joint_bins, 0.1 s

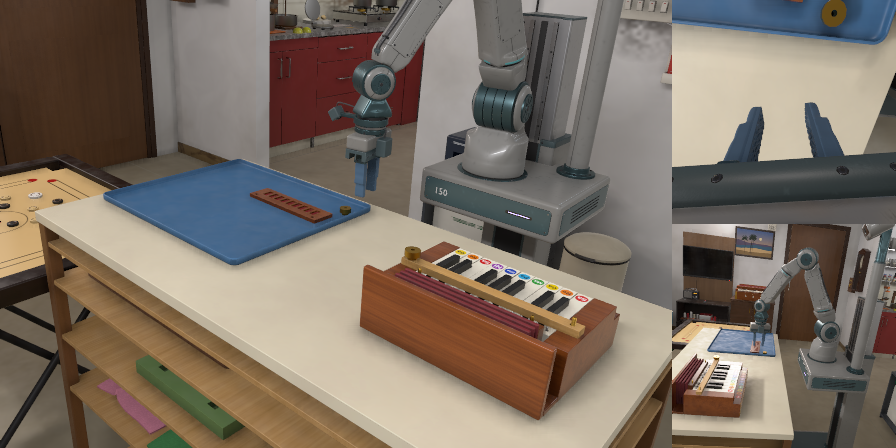R joints -7 19 -26 130 15 33 49, 416 -104 105, 1 0 -100, -98 -18 -1, 38. Torso joints 521. Base. Camera 1399 657 551, -70 -60 -39, -66 75 4

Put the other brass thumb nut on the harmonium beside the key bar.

143 130 129 131 131 123 108 89 128 128 128 128
